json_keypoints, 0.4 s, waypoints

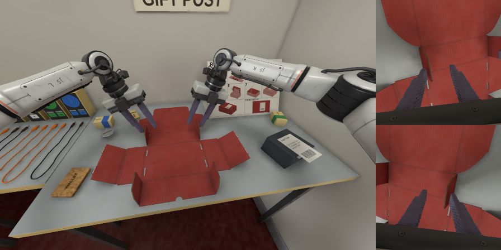R 570 -110 89, 1 33 -94, 0 -94 -33, 50. L 566 95 92, 0 -33 -94, -1 -94 33, 50. Base. Head -9 40. Camera 154 -13 432, 76 -11 -64, -15 -99 0
{"right": {"points": [569.5, -149.8, 201.9, 570.3, -76.8, 100.4, 570.2, -142.8, 77.1]}, "left": {"points": [566.0, 134.9, 205.1, 566.2, 61.9, 103.6, 566.6, 128.0, 80.3]}, "base": [0.0, 0.0, 0.000], "head": [-0.149, 0.701]}

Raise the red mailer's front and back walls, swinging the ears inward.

{"right": {"points": [612.7, -128.3, 174.2, 604.8, -94.4, 55.0, 605.1, -158.3, 54.0]}, "left": {"points": [473.9, 126.9, 231.2, 482.9, 80.7, 115.8, 483.0, 147.4, 108.6]}}
